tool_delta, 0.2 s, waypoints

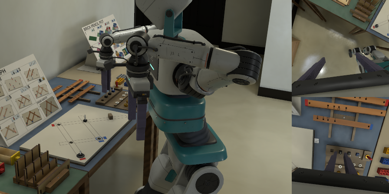R -172 879 2171, 0 100 0, 37 0 93, 28. L -8 622 1247, 0 100 0, -21 0 98, 128. Base. Camera 942, 1 39 92, 100 -4 0

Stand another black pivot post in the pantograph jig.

R500500518500500500500 L500500500 B500500500
